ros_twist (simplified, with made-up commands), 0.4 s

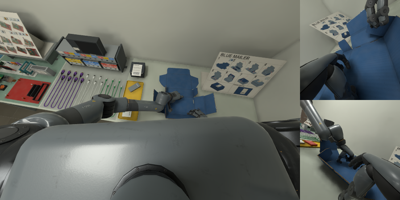R 214 -296 874, 28 38 -88, 91 20 37, 81, tips 17 -2 123, 28 94 125, 6 98 124, -17 99 121. L 386 -220 808, 6 -14 -99, -45 88 -15, 32, tips 17 -12 108, 27 -77 109, 6 -44 75, -13 -40 66. Base. Head -3 69. Camera 103 -1 1568, 36 -2 -93, -5 -100 0

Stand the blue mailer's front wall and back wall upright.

right_twist: {linear: {x: 0.037, y: 0.003, z: -0.069}, angular: {x: 0.02, y: -0.06, z: 0.00}}
right_gripper: {position: 0.065}
right_thumb: {thumb_x: 0.000, thumb_y: 0.019, thumb_z: 0.000}
right_index: {index_x: -0.002, index_y: -0.018, index_z: 0.000}
right_middle: {middle_x: 0.000, middle_y: -0.014, middle_z: 0.000}
right_ring: {ring_x: 0.001, ring_y: -0.015, ring_z: 0.000}
left_twist: {linear: {x: 0.000, y: 0.000, z: 0.000}, angular: {x: 0.00, y: 0.00, z: 0.00}}
left_gripper: {position: 0.037}
left_thumb: {thumb_x: 0.000, thumb_y: 0.000, thumb_z: 0.000}
left_index: {index_x: 0.000, index_y: 0.000, index_z: 0.000}
left_middle: {middle_x: 0.000, middle_y: 0.000, middle_z: 0.000}
left_ring: {ring_x: 0.000, ring_y: 0.000, ring_z: 0.000}
cmd_vel: {linear: {x: 0.000, y: 0.000}, angular: {z: 0.000}}
head: {pan: 0.00, tilt: 0.00}
